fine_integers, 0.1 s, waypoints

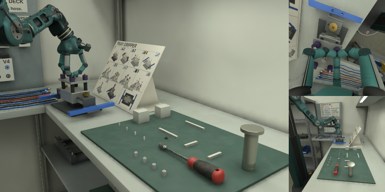R 464 326 149, -1 0 -100, -100 8 1, 5, tips 0 -10 136, 10 6 136, -10 6 136. Base. Camera 112 -756 361, 52 81 -26, 84 -54 0
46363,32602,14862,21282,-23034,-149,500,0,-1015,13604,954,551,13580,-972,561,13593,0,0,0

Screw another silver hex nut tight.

46393,32664,14822,11720,-29082,-53,0,0,-831,13467,510,283,13296,-513,285,13305,-5,0,5
